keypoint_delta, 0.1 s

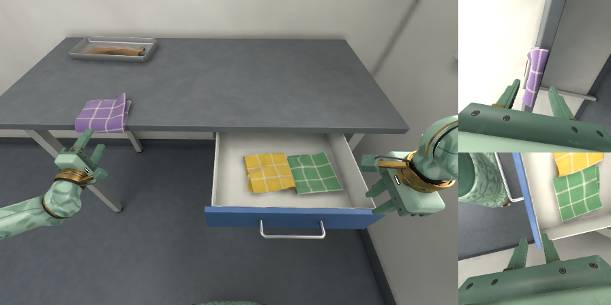R 327 431 196, 0 100 6, 1 -6 100, 29. L -406 471 412, 1 1 100, 1 100 -1, 58. Base. Head 0 52. Camera 1324, 0 79 62, 100 0 0

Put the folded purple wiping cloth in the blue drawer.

R500500500500500500500500500 L501499500499501500499501501 B500500500 E500500
